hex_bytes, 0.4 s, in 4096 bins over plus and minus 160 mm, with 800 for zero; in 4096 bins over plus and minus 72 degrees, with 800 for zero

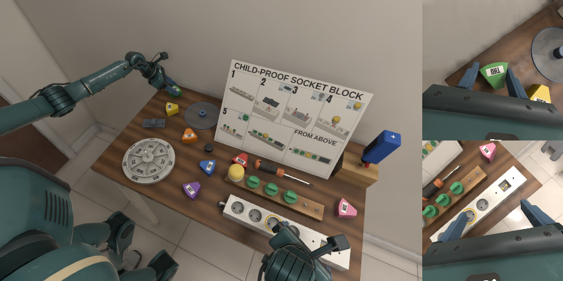R 213 568 90, 47 82 32, 59 -1 -81, 110. L -169 664 754, 59 79 15, 26 -1 -97, 54. Base. Camera 692, -1 82 57, 100 1 0

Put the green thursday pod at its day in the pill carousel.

80080080080080080000083C81979D8088007F68A4800800800
